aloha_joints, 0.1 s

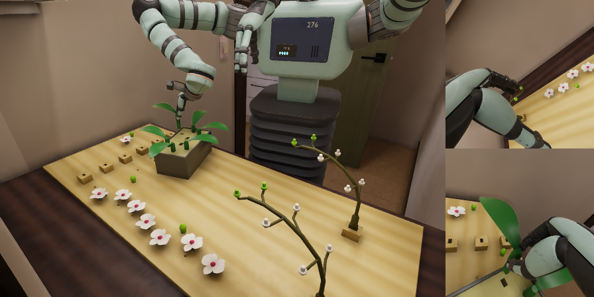R joints 90 68 -111 126 131 -122 -92, 307 -347 157, 20 -32 -93, -81 -59 3, 1, tips 13 31 104, 14 52 105, 6 38 53. L joints 112 34 -78 99 108 -103 122, 466 -41 377, 0 0 -100, -100 0 0, 81, tips 13 10 103, 18 -89 104, 3 -89 105. Torso joints 321. Base. Camera 966 129 474, -79 -37 -49, -41 91 -3
[1.959, 0.599, -1.364, 1.720, 1.879, -1.804, 2.127, 1.00, 0.013, 0.010, 0.103, 0.018, -0.089, 0.104, 0.003, -0.089, 0.105, 1.565, 1.186, -1.932, 2.198, 2.285, -2.133, -1.610, 0.01, 0.013, 0.031, 0.104, 0.014, 0.052, 0.105, 0.006, 0.038, 0.053, 0.321, 0.000, 0.000, 0.000]

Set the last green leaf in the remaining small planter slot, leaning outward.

[1.960, 0.598, -1.364, 1.720, 1.879, -1.804, 2.128, 1.00, 0.013, 0.010, 0.103, 0.018, -0.089, 0.104, 0.003, -0.089, 0.105, 1.554, 1.138, -1.932, 2.197, 2.263, -2.125, -1.586, 0.00, 0.013, 0.041, 0.101, 0.015, 0.042, 0.102, 0.006, 0.038, 0.053, 0.321, 0.000, 0.000, 0.000]
